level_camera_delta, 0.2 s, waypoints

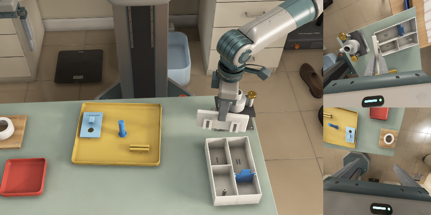R -450 811 906, 0 100 0, -100 0 -4, 128. L 177 933 748, 0 100 0, -14 0 -99, 12. Camera 1082, 0 77 64, 100 0 0

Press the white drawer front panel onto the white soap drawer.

R500500500500501500500 L524520503500477500488
